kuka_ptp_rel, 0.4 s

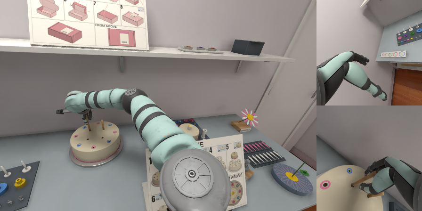R joints 84 62 -92 56 86 -74 103, 642 -487 165, 3 -4 -100, 54 -84 5, 26, tips 13 20 104, 20 59 106, 5 58 105. L joints 15 131 17 98 147 -85 48, 408 365 508, 0 0 -100, -100 0 0, 81, tips 13 10 103, 18 -89 104, 3 -90 105. Torso joints 283. Base. Head -66 27. Camera 77 -84 618, 32 -81 -48, -91 -41 8

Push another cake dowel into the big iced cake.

R: PTP_REL {A1 1.08, A2 0.79, A3 0.46, A4 0.77, A5 0.80, A6 -1.57, A7 -0.17}
R: GRIP(27.3)
L: PTP_REL {A1 0.10, A2 -0.06, A3 -0.04, A4 0.04, A5 -0.02, A6 -0.06, A7 0.04}
